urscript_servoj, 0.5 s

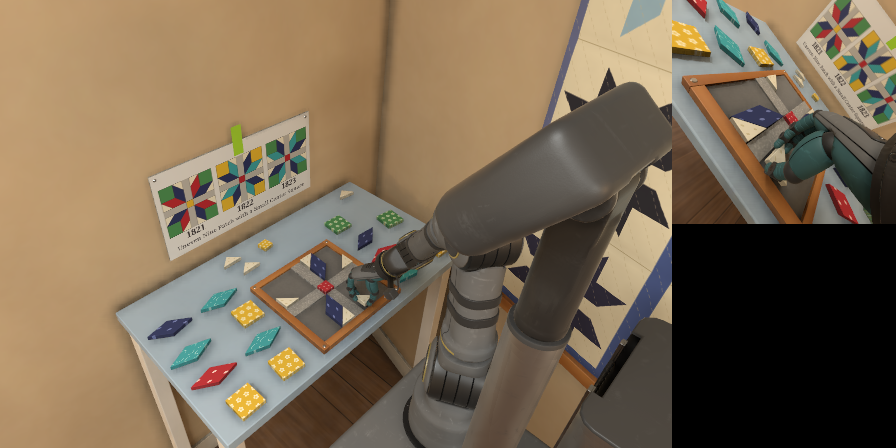R joints 62 0 27 142 67 29 -106, 366 -107 861, 0 0 -100, 97 22 0, 22, tips 13 20 105, 18 53 105, 3 57 106. Torso joints 488. Base. Camera -133 481 1691, 55 -55 -63, -70 -71 1
servoj([1.0822, -0.0075, 0.4747, 2.4762, 1.1780, 0.5069, -1.8486])
rq_move(185)
set_thumb([0.013, 0.020, 0.105])
set_index([0.018, 0.053, 0.105])
set_middle([0.003, 0.057, 0.106])
set_torso([0.488])
set_base([0.000, 0.000, 0.0000])

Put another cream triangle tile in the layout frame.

servoj([1.0787, 0.0252, 0.4745, 2.4877, 1.2472, 0.4718, -1.9302])
rq_move(231)
set_thumb([0.013, 0.030, 0.103])
set_index([0.018, 0.048, 0.104])
set_middle([0.004, 0.051, 0.104])
